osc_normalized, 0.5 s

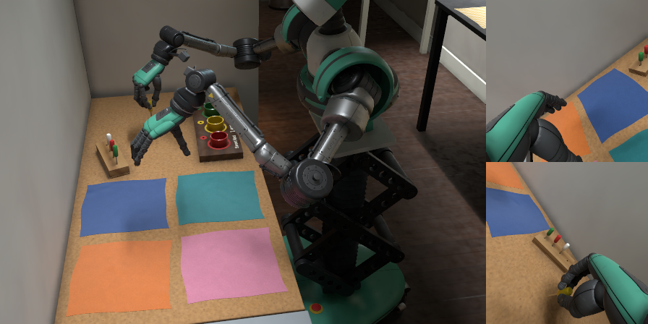R 575 -185 935, 1 0 -100, 88 47 1, 5, tips 15 35 124, 24 53 125, 6 57 126, -10 43 56, -22 41 51. L 540 254 1026, 0 0 -100, -100 0 0, 96, tips 15 12 123, 21 -106 124, 4 -106 125, -12 -107 122, -28 -104 102. Base. Camera 500 1403 1763, -11 -82 -56, -99 15 -1

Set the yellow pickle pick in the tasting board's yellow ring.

[-0.527, -0.178, -0.001, 0.005, 0.001, 0.206, 1.00, 0.000, 0.000, 0.000, 0.000, 0.000, 0.000, 0.000, 0.000, 0.000, 0.000, 0.000, 0.000, 0.000, 0.000, 0.000, 0.000, 0.000, 0.000, 0.000, 0.000, 0.000, -1.00, 0.000, 0.000, 0.000, 0.000, 0.000, 0.000, 0.000, 0.000, 0.000, 0.000, 0.000, 0.000, 0.000, 0.000, 0.000, 0.000, 0.000, 0.000]
